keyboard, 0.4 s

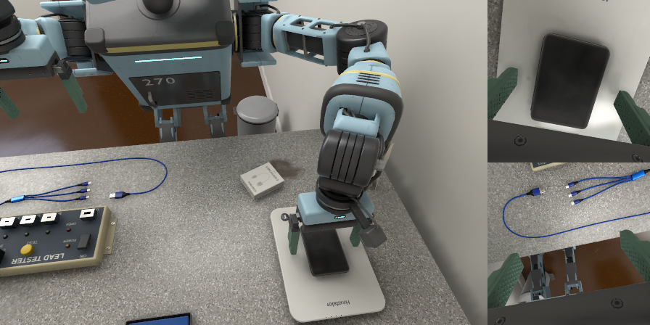R -358 329 404, 0 100 0, -99 0 -12, 110. L 150 507 225, 3 99 -17, -99 1 -13, 109. Camera 1462, 0 77 64, 100 0 0

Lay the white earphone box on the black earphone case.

L> a37 r22 w61 q8
